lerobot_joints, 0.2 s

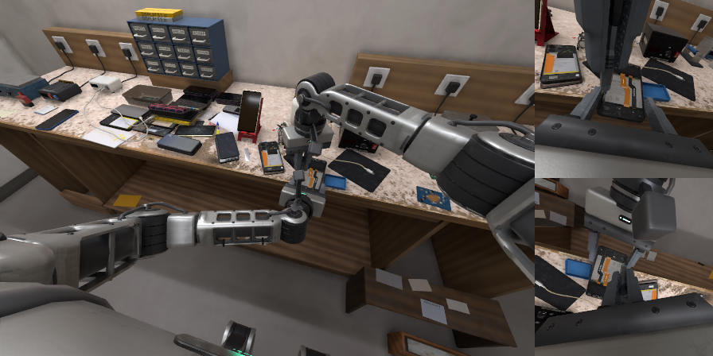R joints 78 -2 -83 55 -103 89 -153, 518 36 115, 0 1 -100, -49 87 1, 11. L joints 36 17 -77 90 -30 -64 -95, 526 6 38, 92 -9 -37, -10 -99 0, 74. Torso joints 417. Camera 116 21 508, 64 18 -75, 27 -96 0
{"right_j1.pos": 78.4, "right_j2.pos": -1.6, "right_j3.pos": -83.5, "right_j4.pos": 55.0, "right_j5.pos": -103.1, "right_j6.pos": 88.7, "right_j7.pos": -153.0, "right_grip.pos": 10, "left_j1.pos": 35.6, "left_j2.pos": 16.6, "left_j3.pos": -76.7, "left_j4.pos": 90.3, "left_j5.pos": -29.6, "left_j6.pos": -63.9, "left_j7.pos": -95.3, "left_grip.pos": 67, "t1.pos": 417.2}

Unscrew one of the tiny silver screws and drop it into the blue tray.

{"right_j1.pos": 78.4, "right_j2.pos": -1.6, "right_j3.pos": -83.6, "right_j4.pos": 55.1, "right_j5.pos": -103.2, "right_j6.pos": 88.6, "right_j7.pos": -152.9, "right_grip.pos": 0, "left_j1.pos": 35.6, "left_j2.pos": 16.6, "left_j3.pos": -76.7, "left_j4.pos": 90.5, "left_j5.pos": -29.8, "left_j6.pos": -64.2, "left_j7.pos": -95.5, "left_grip.pos": 58, "t1.pos": 417.3}
